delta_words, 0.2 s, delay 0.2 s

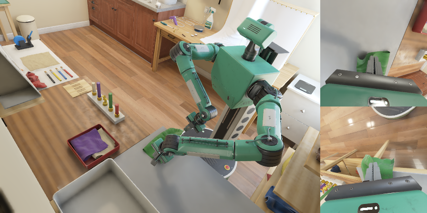R 286 874 782, -33 92 22, 64 39 -66, 2. L 101 875 581, -24 92 32, -64 -39 66, 2. Base. Camera 1727, 10 67 74, 99 -14 0

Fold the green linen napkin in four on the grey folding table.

R right 16 down 22 near 14 tipaway 3 tipleft 3 close 2 L right 15 down 22 near 11 tipaway 3 tipleft 3 close 2 B500500500
